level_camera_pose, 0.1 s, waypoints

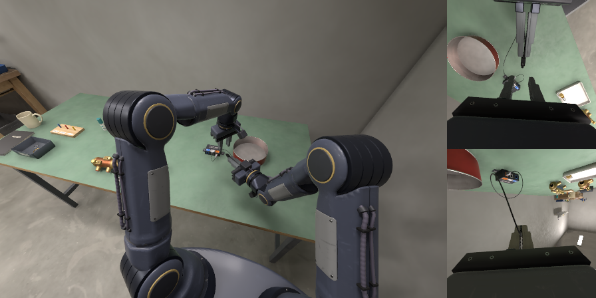R 34 548 458, -57 17 80, -81 0 -58, 4. L 3 506 505, -6 99 10, -83 1 -55, 30. Camera 1544, 0 72 69, 100 0 0
R509637365443517580419500442004 L501627376494599510417501445030

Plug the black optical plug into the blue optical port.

R508637364443518580419501442004 L504632371494599509418500443030
